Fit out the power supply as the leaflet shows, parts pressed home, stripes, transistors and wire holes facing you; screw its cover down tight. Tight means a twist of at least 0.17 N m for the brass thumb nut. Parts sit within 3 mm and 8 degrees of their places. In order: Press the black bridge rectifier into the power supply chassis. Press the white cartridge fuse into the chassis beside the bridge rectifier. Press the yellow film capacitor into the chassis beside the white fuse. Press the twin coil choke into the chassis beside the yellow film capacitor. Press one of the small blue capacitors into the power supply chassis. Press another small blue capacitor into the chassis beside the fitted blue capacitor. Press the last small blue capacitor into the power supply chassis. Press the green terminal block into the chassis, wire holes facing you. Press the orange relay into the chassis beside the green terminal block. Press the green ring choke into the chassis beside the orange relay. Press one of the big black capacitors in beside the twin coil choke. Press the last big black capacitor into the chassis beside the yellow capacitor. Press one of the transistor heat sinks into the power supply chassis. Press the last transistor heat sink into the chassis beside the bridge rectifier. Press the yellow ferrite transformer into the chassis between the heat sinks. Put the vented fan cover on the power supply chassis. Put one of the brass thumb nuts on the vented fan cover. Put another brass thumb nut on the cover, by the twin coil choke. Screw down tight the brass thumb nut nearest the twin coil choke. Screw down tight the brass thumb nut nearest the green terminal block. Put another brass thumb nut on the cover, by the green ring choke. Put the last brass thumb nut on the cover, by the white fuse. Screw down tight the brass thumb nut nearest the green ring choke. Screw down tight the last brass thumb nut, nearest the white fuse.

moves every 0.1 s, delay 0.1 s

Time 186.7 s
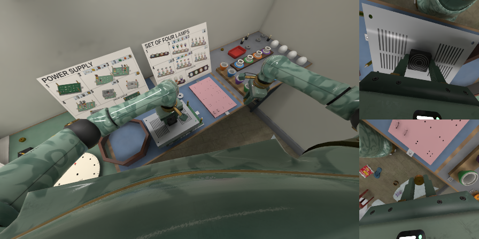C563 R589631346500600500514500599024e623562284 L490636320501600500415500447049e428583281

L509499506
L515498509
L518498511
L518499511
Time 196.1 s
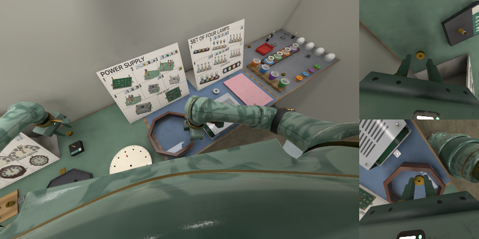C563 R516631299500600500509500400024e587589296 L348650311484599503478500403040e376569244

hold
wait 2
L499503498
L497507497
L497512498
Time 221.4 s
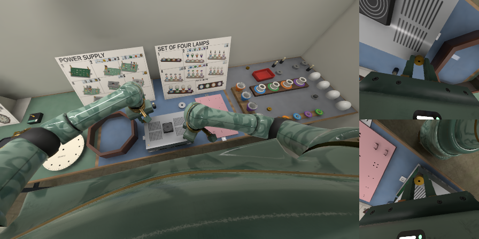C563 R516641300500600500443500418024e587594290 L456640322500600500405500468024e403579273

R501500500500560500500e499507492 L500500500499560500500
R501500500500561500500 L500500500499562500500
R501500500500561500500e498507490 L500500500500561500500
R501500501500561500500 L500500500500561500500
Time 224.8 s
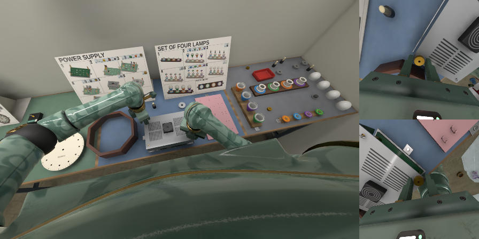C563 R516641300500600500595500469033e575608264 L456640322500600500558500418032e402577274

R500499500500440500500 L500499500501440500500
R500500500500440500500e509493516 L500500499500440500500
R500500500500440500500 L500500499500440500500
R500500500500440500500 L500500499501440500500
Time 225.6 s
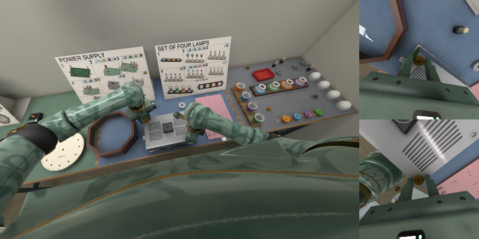C563 R516641300500600500519500598033e583602278 L456641322500600500574500568032e402577274

R500500500500439500500 L500499499501439500500
R500500500500440500500 L500500499500440500500
R500499500500440500500e504495509 L500500500500439500500
R500499500500439500500 L500500500500439500500
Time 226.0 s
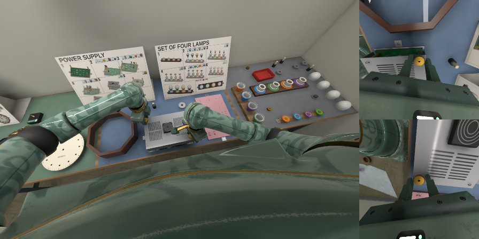C563 R516641300500600500437500578033e585599283 L456640322500600500497500600032e402578274

R500500499500439501500 L501499499500440500500
R500500499500440501500e504494507 L500499499500440501500
R500500500500440500500 L500500500500440501500
R500499500501439500500 L500500500501440500500
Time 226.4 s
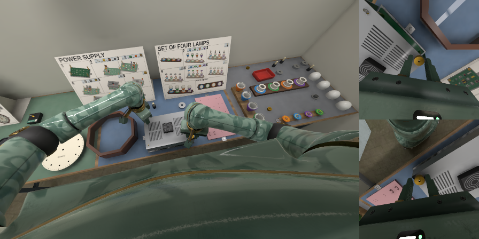C563 R516641299500600500400500503033e586596286 L456640322500600500421500562032e403578274

R500499500501439500500e502495506 L500500500501439500500
R500499500500440500500 L500499499501440500500
R500500499500440500500 L500499499500439500500
R500500500500441500500e502496506 L500500500500441500500e502504498
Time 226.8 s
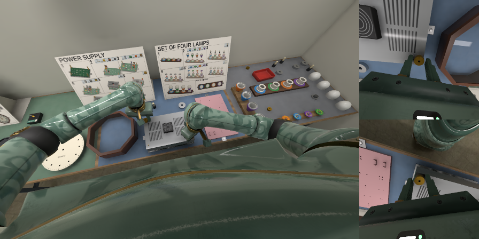C563 R516641300500600500434500425033e587594289 L456640322500600500402500480032e403579273

R500500500500447500500 L500500500500447500500
R500499500500456500482 L501500499501457500482
R500499500500476500500 L500499500501476500500
R500500499500495500500 L500500500500495500500
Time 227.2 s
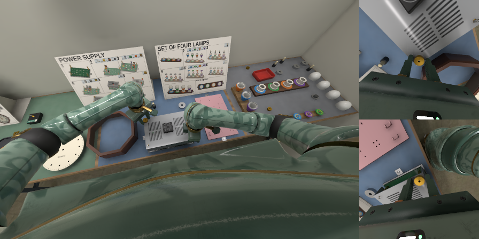C563 R516641300500600500503500400033e587592292 L456640322500600500442500418024e403580273

R500500500500516501500 L500500500500516500500
R500500500500533501500e500504494 L500500500500532500500
R500500500500547500500 L500500500499546500500
R500500500500555500500e498506493 L500500500499555500500
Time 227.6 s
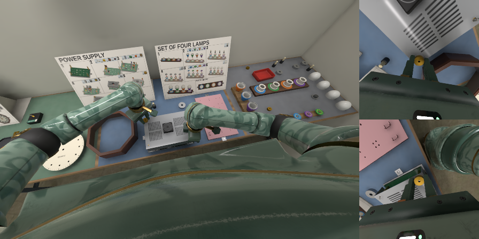C563 R516641300499600500487500401024e587592291 L456640322500600500430500428024e403579273

R500500500499559500500 L500500500499560500500
R500500500499561500500e498506491 L500500500500561500500
R500500500500561500500 L500500500500561500500
R501500501500561500500 L500500500499560500500
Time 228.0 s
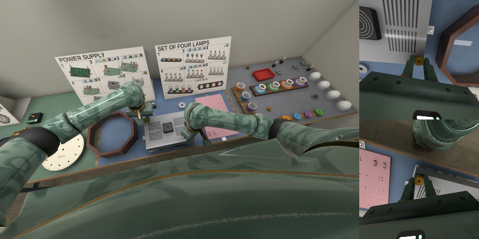C563 R516641299500600500418500442024e587595288 L456640322500600500400500503024e403579273

R501500501500561500500e498507491 L500500500499561500500
R501500501500560500500 L500500500499560500500
R501500501500560500500 L500500500500561500500
R501500501500561500500e497506490 L500500500500561500500
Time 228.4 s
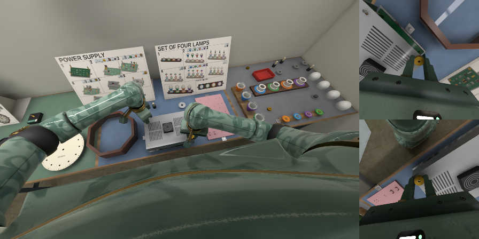C563 R515641299500600500403500525024e586597285 L456640322500600500438500578024e403578274

R501500501500561500500 L500500500499561500500
R502500501500562500500 L500500500499561500500
R502500500500560500500e496507489 L500500500499560500500
R502501500499560500500 L500500500499560500500
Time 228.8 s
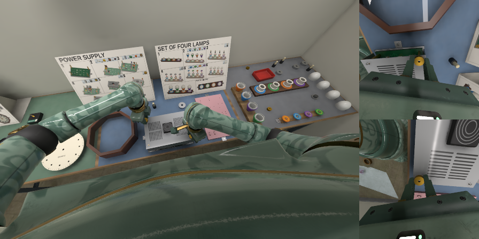C563 R515641300499600500458500591024e584600281 L456641322500600500521500598024e402577274

R502501500499561500500e494507487 L500500500499561500500
R502501500499561499500 L500500500499561500500
R502501500499561499500e493507486 L500500500499560500500
R502501500499561500500 L500500500500560500500
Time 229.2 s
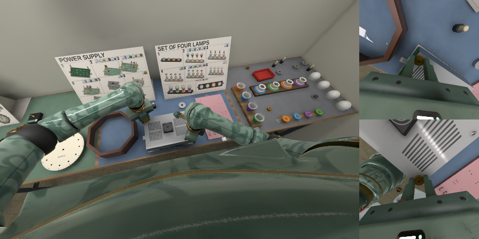C563 R515641300499600500543500590024e582602276 L456641322500600500588500547024e402577274

R502501500500560500500e492508484 L500500500500561500500e501502499
R502501500500560499500 L500500500500561500500
R502501500500560499500e488508481 L500500500499560500500
R501501500500559500500 L500500500499559500500
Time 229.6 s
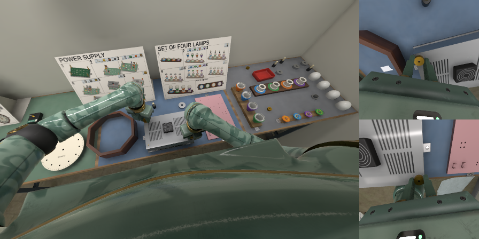C563 R515641300499600500597501525024e579606270 L456641322500600500593500463024e402577274

R502501500500553500500 L500500500499553500500
R502501500499545500500 L500500500500545500500
R502501500500527500500 L500500500500527500500
hold
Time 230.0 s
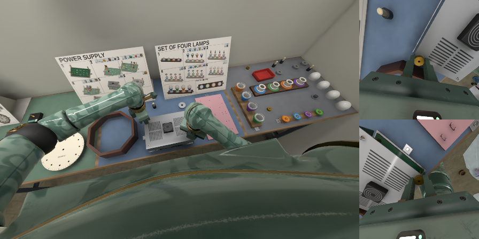C563 R515641300499600500587500452024e573608262 L456641322500600500541500409024e402577275

hold
hold
R500500500500500500500
hold
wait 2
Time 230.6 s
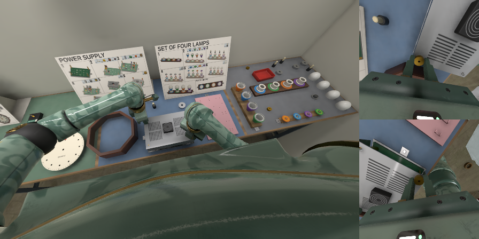C563 R515641300499600500582501443024e572609261 L456641322500600500533501406024e402576275

R500500500500500500500
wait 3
R501500500500498500510 L500500500500498500510
R501501500500493500508 L500500500500494500508
R501501500500480499500 L500500500500481500500
R501500500500465499500 L500499500500466500500
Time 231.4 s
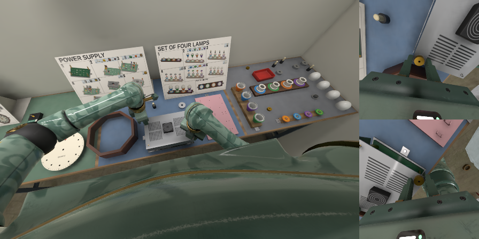C563 R515642300499600500586500449032e573609261 L456641322500600500539501408032e402576274

R501499500500452500500 L500499500500452500500
R500499500500445501500 L501500500500445500500
R500499500500441500500 L501500499501441500500
R500500500500441500500e509493515 L500500499501441500500
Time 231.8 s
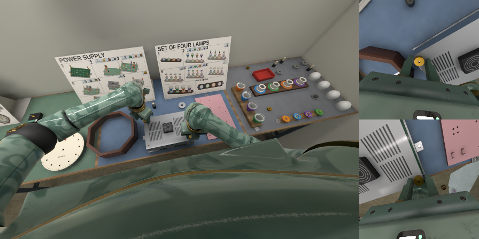C563 R516642300500600500599500517032e578606269 L456641322500600500589500455032e402576275

R500500499500441500500 L499499500501440500500
R500500499500441500500 L500499500500441500500
R500499500500440500500e507493514 L500500500500440501500
R500500500500441500500 L500500500500441501500
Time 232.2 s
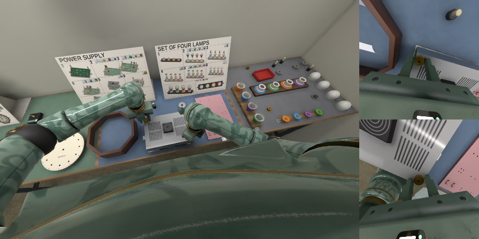C563 R516642300500600500551500586032e582603275 L456641322500600500592500538032e402577274

R500499500500440500500 L500500499501440500500
R500499500500441500500e505494510 L500499499501441500500e501504498
R500499500500440500500 L500500499500440500500
R500500499500441500500 L501500500500441500500
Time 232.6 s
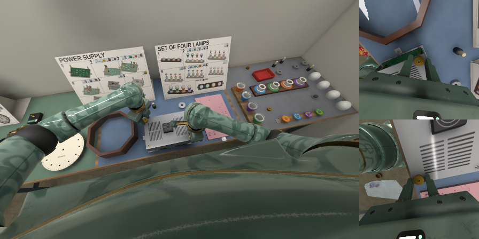C563 R516642300500600500469500595032e584600280 L456641322500600500531500595032e402577274

R500500500500440500500 L500500500500441500500
R500500500500441501500e503495507 L500499500500441501500
R500500499500440501500 L500499500500440501500
R500499499501441500500 L501499500501441500500
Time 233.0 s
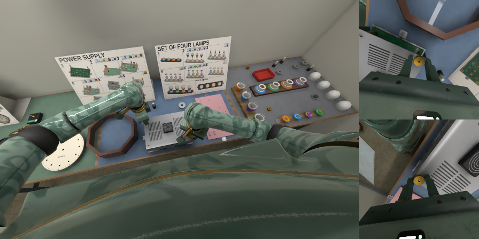C563 R516642300500600500408500539032e586597285 L456641322500600500449500586032e402578274

R500499500501440500500e502494508 L500500499501440500500
R500499500500441500500 L500500499500440500500
R500500500500441500500 L500500500500441500500
R500500500500441500500e502495506 L500500500501441500500e502504498
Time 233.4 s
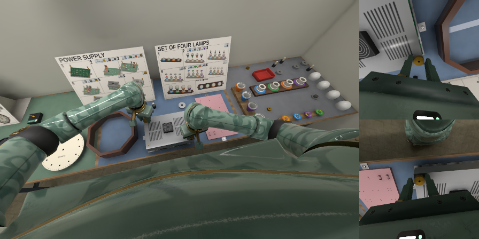C563 R516642300500600500410500456032e587595288 L456641322500600500402500517032e403578274

R500500500500440500500 L500500500501440500500
R500499499500441500500 L500499499501442500500
R500499499500447500500e502496505 L500499499500448500500
R500499500500457500482 L500500500500457500482
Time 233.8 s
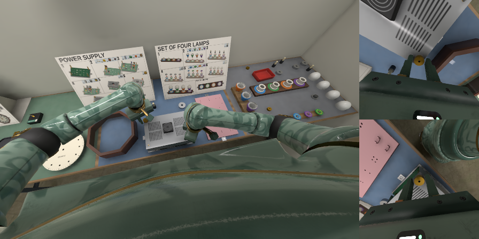C563 R516642300500600500474500403032e587592291 L456641322500600500421500438032e403579273

R500500500500476501500 L500500500500476500500
R500500500500495501500 L501500500500495500500
R500500500500515500500 L501500500500514500500
R500500500500529500500 L501500500500529500500
